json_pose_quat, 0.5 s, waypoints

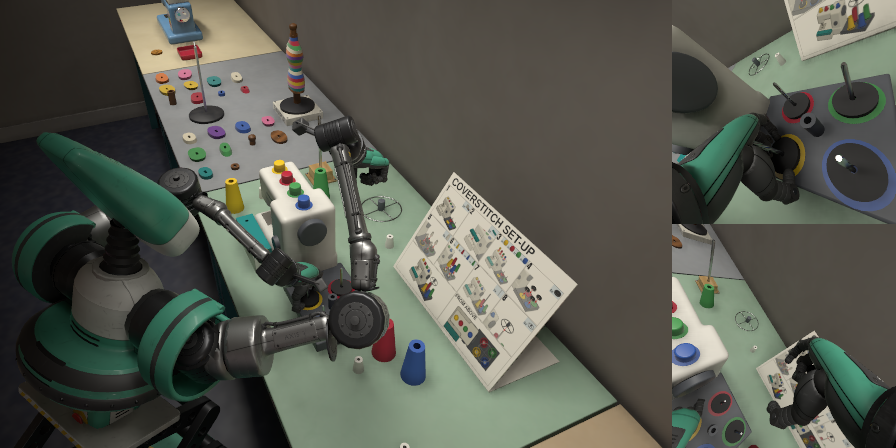R 558 -260 325, 1 0 -100, 100 0 1, 43, tips 15 7 119, 15 86 119, 7 43 74, -10 40 66, -21 39 60. L 453 -186 28, 0 0 -100, -99 -15 0, 31, tips 16 -16 108, 16 -78 108, 6 -46 62, -10 -43 55, -22 -42 50. Base. Camera -240 -777 1008, 63 46 -63, 59 -81 0
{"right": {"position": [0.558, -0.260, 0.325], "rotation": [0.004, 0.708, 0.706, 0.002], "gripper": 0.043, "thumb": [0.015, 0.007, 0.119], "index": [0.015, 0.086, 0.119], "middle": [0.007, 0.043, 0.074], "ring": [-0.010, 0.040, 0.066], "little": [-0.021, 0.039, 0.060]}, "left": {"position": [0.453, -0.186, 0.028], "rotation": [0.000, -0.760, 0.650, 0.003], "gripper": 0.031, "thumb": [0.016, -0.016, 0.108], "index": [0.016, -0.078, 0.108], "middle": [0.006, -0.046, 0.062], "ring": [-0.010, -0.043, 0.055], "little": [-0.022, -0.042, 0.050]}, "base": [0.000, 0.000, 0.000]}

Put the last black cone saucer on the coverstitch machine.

{"right": {"rotation": [0.005, 0.707, 0.707, 0.002], "thumb": [0.016, 0.007, 0.119], "middle": [0.007, 0.044, 0.073], "little": [-0.021, 0.039, 0.059]}, "left": {"position": [0.454, -0.186, 0.037], "gripper": 0.037, "thumb": [0.016, -0.011, 0.116], "index": [0.016, -0.083, 0.117], "middle": [0.006, -0.045, 0.064], "ring": [-0.010, -0.043, 0.057], "little": [-0.022, -0.041, 0.052]}}
